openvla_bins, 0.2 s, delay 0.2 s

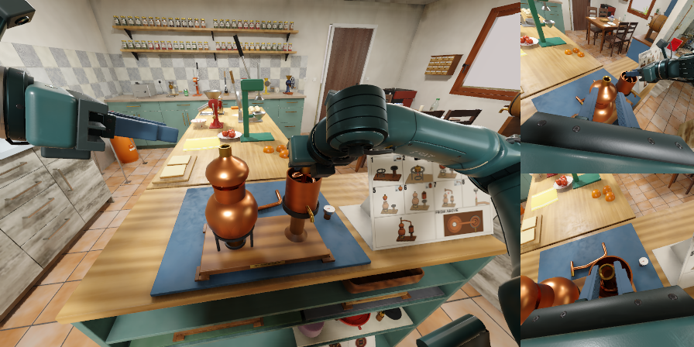R 105 -20 412, -3 20 98, 100 -3 4, 25. L -146 -63 262, 62 0 79, 74 35 -58, 33. Base. Head -17 31. Camera 458, 0 -86 -51

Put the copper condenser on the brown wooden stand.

128 128 129 127 129 127 98 128 128 128 128 128 128 75 128 128 128 128 128
